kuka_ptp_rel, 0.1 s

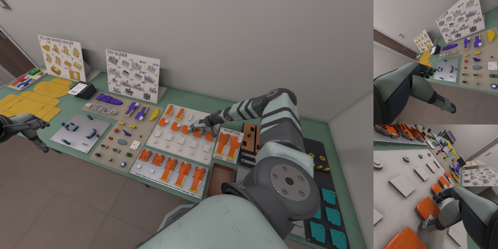R joints 86 60 40 85 -2 -11 -98, 477 -339 19, 1 4 -100, 77 64 4, 58, tips 13 4 105, 20 74 105, 5 74 105, -8 34 55. L joints 158 28 28 113 38 -9 -16, 520 212 389, 0 0 -100, -100 0 0, 81, tips 13 10 103, 18 -89 104, 3 -89 105, -11 -90 102. Torso joints 829. Base. Head -31 54. Camera 117 -39 749, 50 -30 -81, -52 -85 0

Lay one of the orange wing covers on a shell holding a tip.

R: PTP_REL {A1 -0.07, A2 -0.08, A3 0.00, A4 -0.08, A5 -0.06, A6 0.00, A7 0.04}
R: GRIP(49.6)
R: SET_thumb({thumb_x 0.0, thumb_y 1.2, thumb_z 0.0})
R: SET_index({index_x 0.0, index_y -1.3, index_z 0.0})
R: SET_middle({middle_x -0.1, middle_y -1.3, middle_z 0.0})
